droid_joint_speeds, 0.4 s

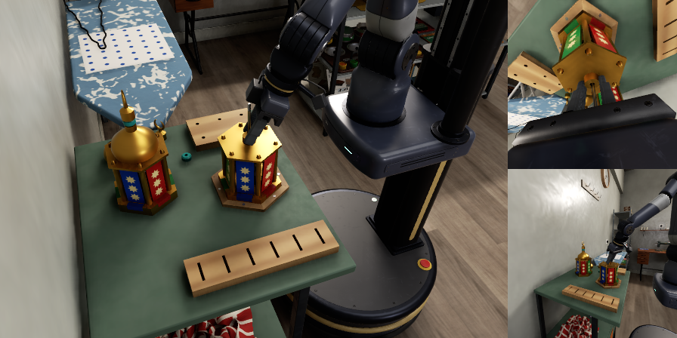R joints -26 16 110 -27 39 62, 444 113 147, 40 -13 -91, 30 95 0, 26. Torso joints 480. Base. Camera 671 752 683, -25 -68 -68, -94 34 0

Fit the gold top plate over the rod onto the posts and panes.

[0.00, 0.00, -0.01, 0.01, 0.01, -0.01, 1.00, 0.000, 0.000, 0.000, 0.000]
